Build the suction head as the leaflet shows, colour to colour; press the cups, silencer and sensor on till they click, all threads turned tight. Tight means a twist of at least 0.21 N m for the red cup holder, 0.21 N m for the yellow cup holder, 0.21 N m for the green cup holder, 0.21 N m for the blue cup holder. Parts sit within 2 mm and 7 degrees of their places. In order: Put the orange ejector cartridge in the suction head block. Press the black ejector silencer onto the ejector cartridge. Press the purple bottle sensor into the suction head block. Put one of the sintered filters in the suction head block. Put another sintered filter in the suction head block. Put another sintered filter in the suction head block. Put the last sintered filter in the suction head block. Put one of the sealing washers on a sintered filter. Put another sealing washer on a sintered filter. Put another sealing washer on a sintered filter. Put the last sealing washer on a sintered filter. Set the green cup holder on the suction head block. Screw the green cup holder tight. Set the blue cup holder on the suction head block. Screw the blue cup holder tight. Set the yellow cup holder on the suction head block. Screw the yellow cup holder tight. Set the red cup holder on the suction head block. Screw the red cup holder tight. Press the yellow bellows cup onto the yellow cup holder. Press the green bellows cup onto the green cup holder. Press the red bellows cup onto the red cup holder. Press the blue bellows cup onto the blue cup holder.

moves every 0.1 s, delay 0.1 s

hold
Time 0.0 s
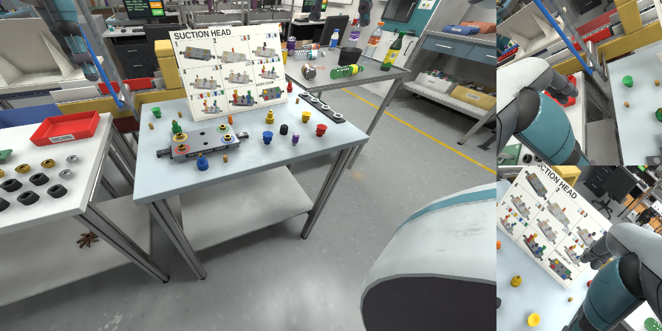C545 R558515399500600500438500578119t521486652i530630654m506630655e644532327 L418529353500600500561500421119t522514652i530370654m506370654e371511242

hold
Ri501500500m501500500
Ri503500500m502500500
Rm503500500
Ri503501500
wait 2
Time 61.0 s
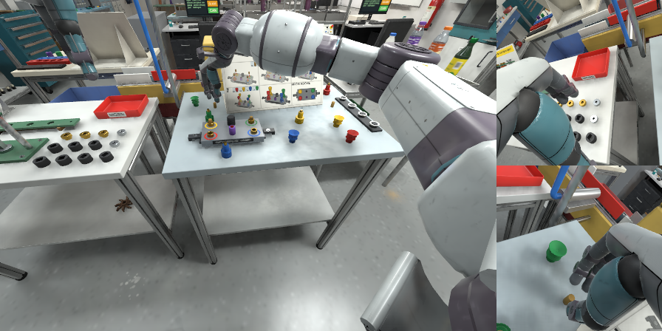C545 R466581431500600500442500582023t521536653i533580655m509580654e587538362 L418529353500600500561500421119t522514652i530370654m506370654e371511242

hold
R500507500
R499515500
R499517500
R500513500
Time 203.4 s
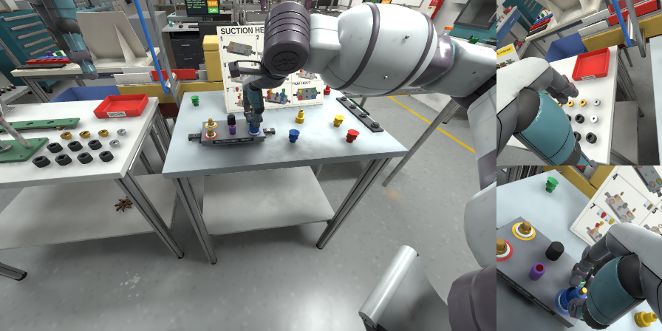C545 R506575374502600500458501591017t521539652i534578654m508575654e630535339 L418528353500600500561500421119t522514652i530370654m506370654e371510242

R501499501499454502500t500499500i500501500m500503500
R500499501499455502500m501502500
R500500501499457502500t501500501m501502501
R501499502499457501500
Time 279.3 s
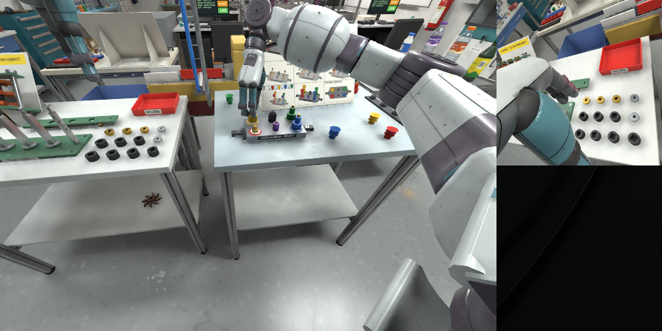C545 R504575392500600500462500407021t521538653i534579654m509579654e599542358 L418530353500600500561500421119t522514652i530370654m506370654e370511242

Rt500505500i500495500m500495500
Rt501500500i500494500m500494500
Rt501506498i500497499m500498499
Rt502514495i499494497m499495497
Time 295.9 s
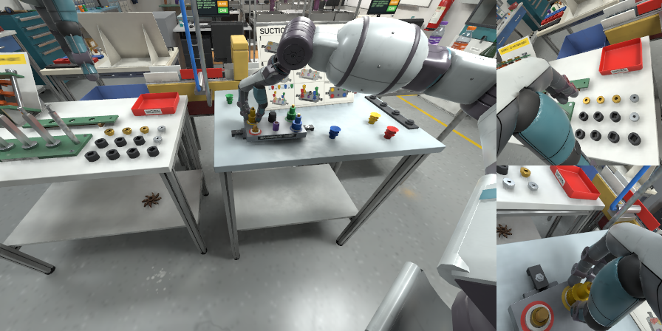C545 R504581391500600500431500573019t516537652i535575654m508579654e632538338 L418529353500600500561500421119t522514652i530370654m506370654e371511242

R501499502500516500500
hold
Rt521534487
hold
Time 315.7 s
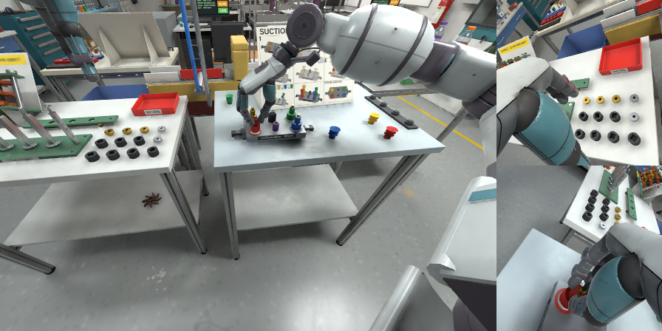C545 R507575377501600500401501511007t521544652i534572654m508570653e636537334 L418530353500600500561500421119t522514652i530370654m506370654e370511242

R499500499501542501500
R499500499501543501500t504521492m500492496
R499500500501544501500t504520493
R498500500501545500500i498489497m501493497
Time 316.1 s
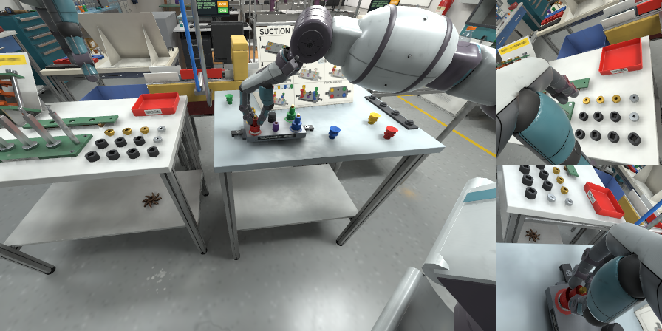C545 R507575376500600500424500565007t521544652i533573654m508570653e637537333 L418530353500600500561500421119t522514652i530370654m506370654e370511242

R498500500501547500500t503519494e473503524
R498500500501549499500
R498500500500550499500t503518494i498490496m500493497
R498501500500547499500t503517494i498491496m500494497
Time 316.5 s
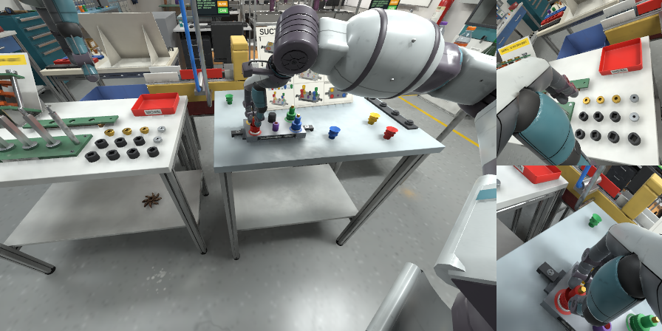C545 R507575376499600500479500598007t521544653i534572655m509570654e625539344 L418530353500600500561500421119t522514652i530370654m506370654e370511243

R498500500501532499500t503515495i498492497m500495498
hold
Rt503516495
hold
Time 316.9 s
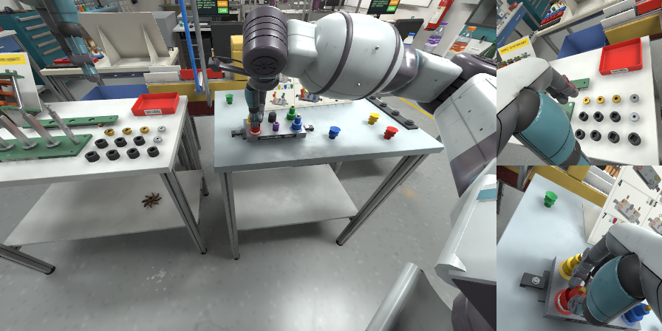C545 R507575376499600501515499599007t521544653i533573654m509570654e616541349 L418530353500600500561500421119t522514652i530370654m506370654e371511242

hold
R499500501499499499500t502509498i499495499m500497499
R499500501499498499500t500501500i500499500m500499500
R499501501500496500500t500499500i500501500m500501500
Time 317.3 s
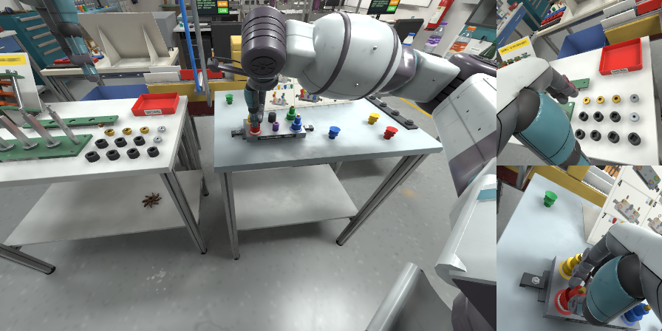C545 R507575376500600500515500599008t521543653i534573655m509570654e616541350 L418530353500600500561500421119t522514652i530370654m506370654e370511242

R499501500500495500500
R499501500500493500500t500500499i500502500m500502500
R500501500500488499500t500500499
R500500500500475500500t500496500i500505500m500505500e527493482
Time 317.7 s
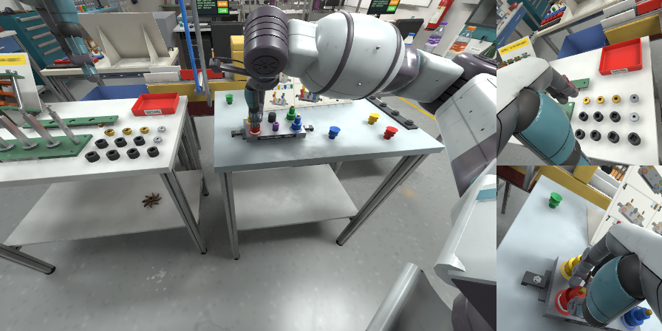C545 R506575376500600500507500600012t521541653i534574655m509572654e619541348 L418530353500600500561500421119t522514652i530370654m506370654e370511242

R501500500499463500500t501495500m500508500
R502499500499455501500m501508500
R502500500500452501500t500498500m500504500
R501499501500452501500m501500500
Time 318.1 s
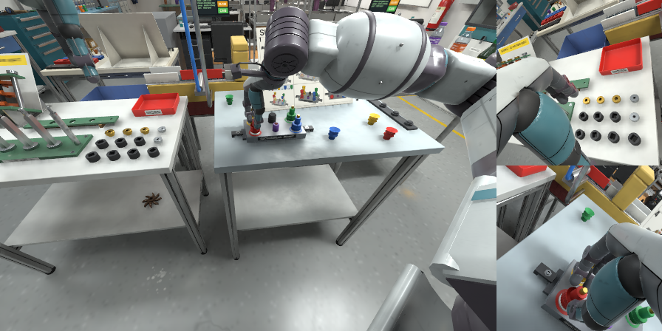C545 R506576376502600500458501591023t522536653i534579655m509580654e633538338 L418530353500600500561500421119t522514652i530370654m506370654e370512242

R501500502500455501500m500499500
R500499502499457502500
R501499502499458502500
R500499502499458501500
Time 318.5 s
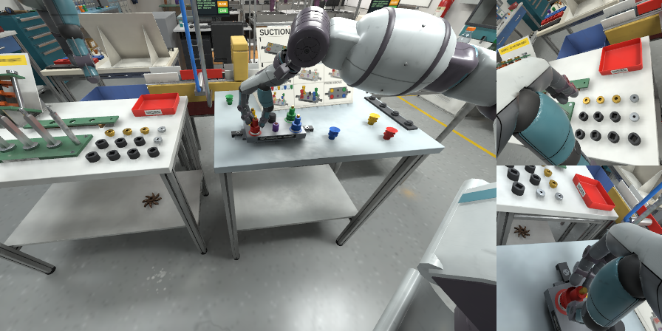C545 R506576376501600501413501549023t521536653i534579655m509580654e638537333 L418530353500600500561500421119t522514652i530370654m506370654e370512242

R500500502499458500500
R499501501498456500500
R500500501498455500500e477505521
R499500501499451500500
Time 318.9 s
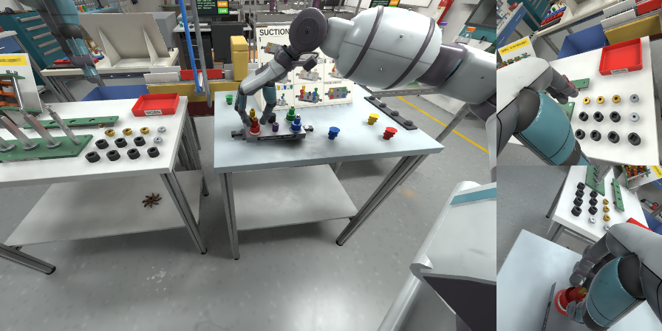C545 R507576377500600501400500492023t521536653i534579655m509580654e632539338 L418530353500600500561500421119t522514652i530370654m506370654e370512242

R499499501499446499500
R498500501499443499500
R498500501499443498500e446509534
R498500500499446498500
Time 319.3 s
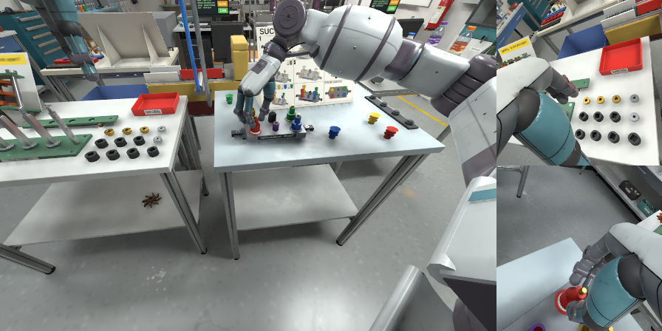C545 R507575377499600501431500428023t521536653i534579655m509580654e616542350 L418530353500600500561500421119t522514652i530370654m506370654e371511242

R499499500499451498500
R499499500499467498500
R500499500500485498500
hold
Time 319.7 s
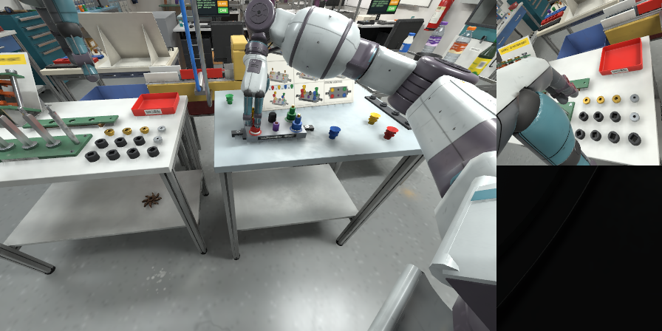C545 R506575377499600500480500402023t521536653i534579655m509580654e603545356 L418530353500600500561500421119t522514652i530370654m506370654e371511242

hold
R500500500
Rt500501500i500497500m500498500
Rt500505500i500495500m500496500
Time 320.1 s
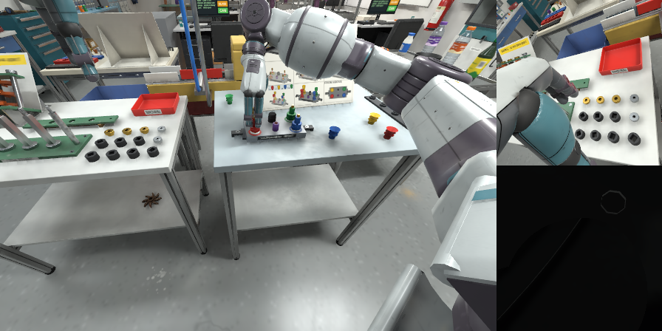C545 R506575377500600500481500402023t521536653i534579655m509580654e602545357 L418530353500600500561500421119t522514652i530370654m506370654e370511242

Rt500508500i500495500m500495500
Rt500503500i500495500m500495500
Rt500503500i500496500m500495500
Ri500498499m500499499
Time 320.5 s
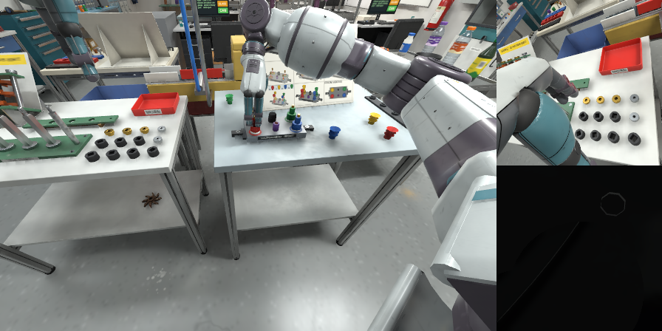C545 R506575377500600500481500402013t521541653i534574655m509574654e602544357 L418530353500600500561500421119t522514652i530370654m506370654e370511242

Rt502513496i499494497m500496497
Rt503521493i498491496m499493496
R500500500500507500500e507497497
R500500499500523500500t503519493i498490497m499493497
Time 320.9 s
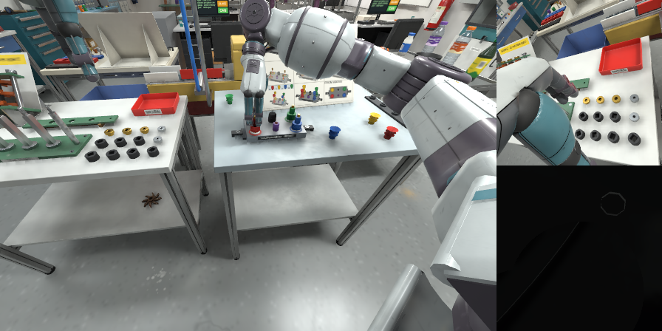C545 R506575377500600500478500402008t521544652i534573654m508571652e603544356 L418530353500600500561500421119t522514652i530370654m506370654e371511242

R501500499500540500500t503520493
R501500499500552501500i498489496m500495498e549493474
R501500499500557501500t503522492i497488496m500494498
R501500499501558501500t504524491i497487495m500493497
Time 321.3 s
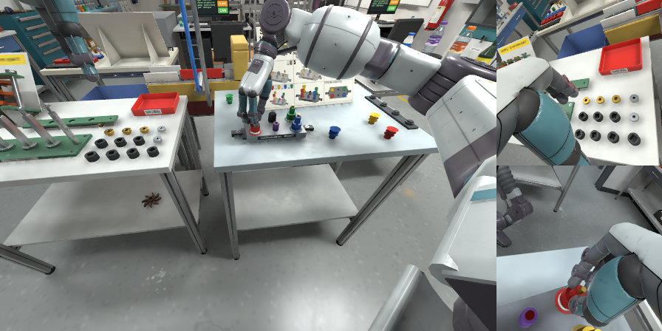C545 R507575377502600500424501435007t520544652i534572654m508570652e619541348 L418529353500600500561500421119t522514652i530370654m506370654e370511242

R501500498501556502500
R500500498501552502500t504523491
R500500499501548502500i498488495
R500500499501545502500
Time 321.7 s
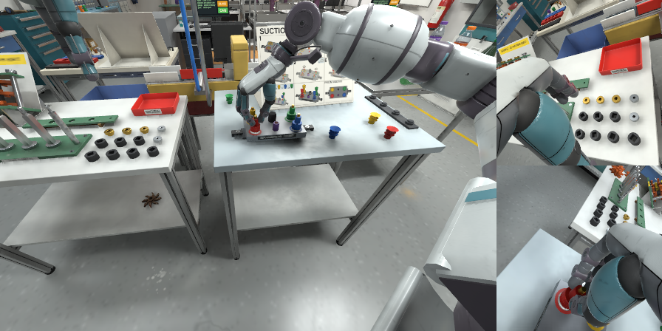C545 R507575377502600500400502501007t520544652i534572654m508570652e634538336 L418529353500600500561500421119t522514652i530370654m506370654e370511242

R499500499501544502500t504522492i497489496m500494497
R499500499501543501500
R499500499501543501500
R498500499501543501500e495498507
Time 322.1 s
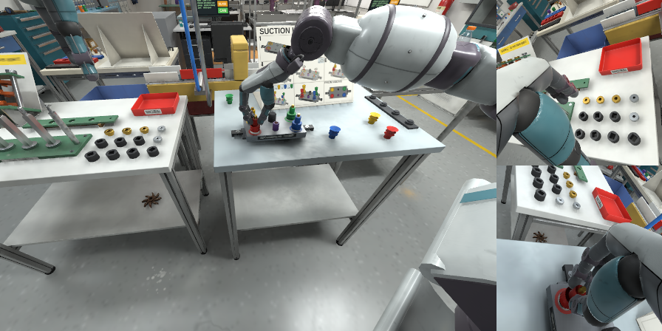C545 R507575376501600500418501558007t520544652i534573654m509571653e638537333 L418529353500600500561500421119t522514652i530370654m506370654e370511242

R498501499501544500500
R498501500500547500500
R498501500500550500500
R498501500501550499500
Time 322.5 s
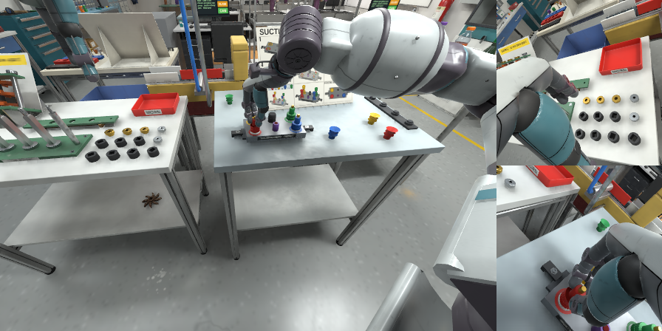C545 R507576376499600499469500595007t520544652i533573654m509571652e630539340 L418530353500600500561500421119t522514652i530370654m506370654e370511243

R498501500501548499500e450506535
R498500501500533499500
R498500501500516499500
R499500501
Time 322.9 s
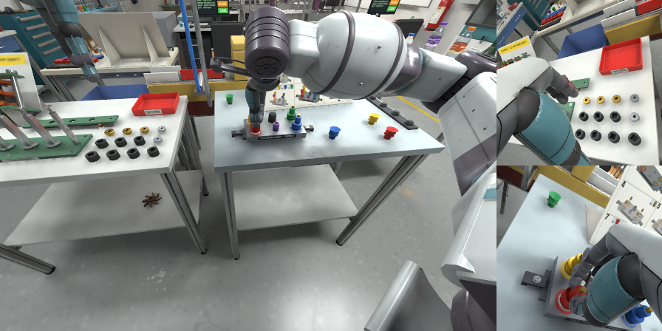C545 R507576376499600500515500599007t520544652i533573654m509571652e617540349 L418530353500600500561500421119t522514652i530370654m506370654e371511242

hold
hold
R499500501500499499500t503513496i499492498m500496499
R499500501500497499500t500502500i500499500m500499500
R499500501500496500500t500499500i500501500m500501500
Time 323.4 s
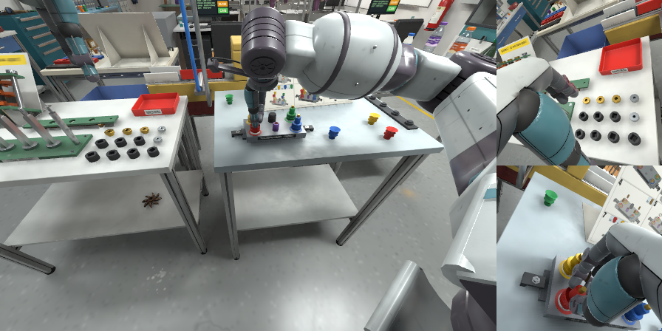C545 R507576376500600500515500599008t520544652i534573654m509571653e616540350 L418530353500600500561500421119t522514652i530370654m506370654e370511242

R500501501500495500500
R500501501500493500500t500500499i500501500m500502500
R500501500500488500500i500501500m500502500
R500500500500476500500t500498500i500504500m500505500
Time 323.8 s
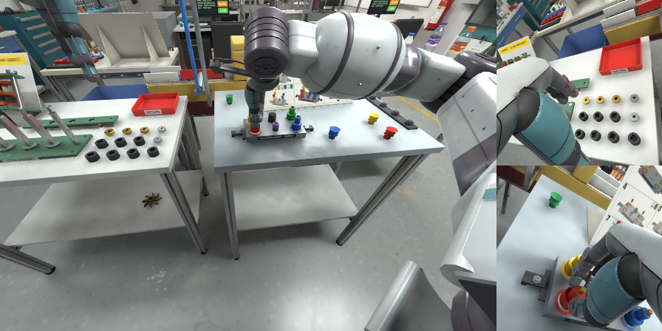C545 R506576376500600500507500600012t520541652i534574654m508572653e619540348 L418530353500600500561500421119t522514652i530370654m506370654e370511242

R500500500499463500500t500498500
R501499501499454500500t500497500i500502500m500504500
R502500501500451501500m500501500
R502499501500453502500t501498500i500501500m500501501
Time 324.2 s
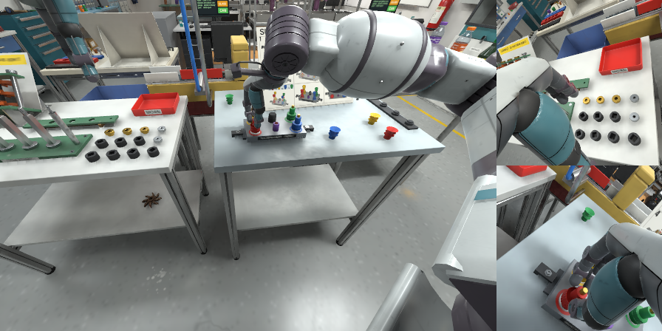C545 R506576376502600500457501590018t520539652i534578654m508577653e633538338 L418530353500600500561500421119t522514652i530370654m506370654e370511242

R501499501499456502500t501499501
R500499501499457501500t501499501m501501501
R500500502499458501500m501501501
R500500502499458501500
